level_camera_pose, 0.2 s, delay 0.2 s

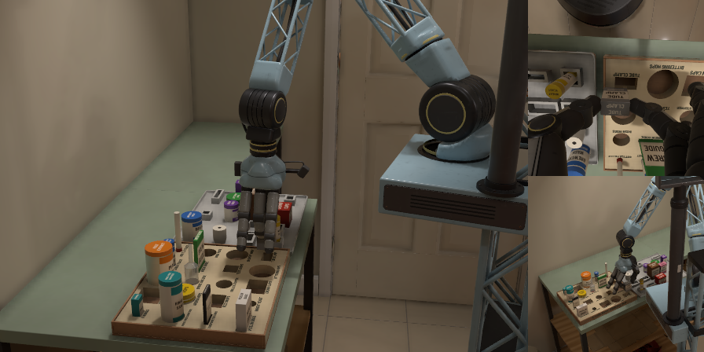R -6 620 1357, 0 100 1, -17 0 -98, 35, tips 0 -31 175, 30 102 173, 0 27 178, -30 106 172. Camera 717, 0 34 94, 100 1 0
R498655589500600501483500402035t500500500i500500500m500500500r500500500

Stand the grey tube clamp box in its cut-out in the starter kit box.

R500657584500600500483500402020t500509498i500496502m500486496r500502499
